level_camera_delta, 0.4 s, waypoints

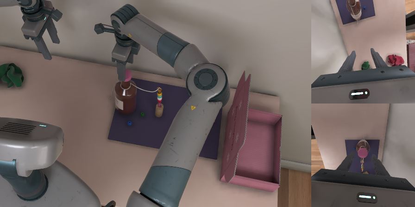R -31 1123 746, 0 100 0, 32 0 95, 68. L -286 1076 788, 11 99 -2, -26 1 -96, 60. Base. Camera 1411, 6 88 48, 100 -7 0

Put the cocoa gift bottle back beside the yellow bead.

R500507501500500500500 L493470487503500512500 B500500500
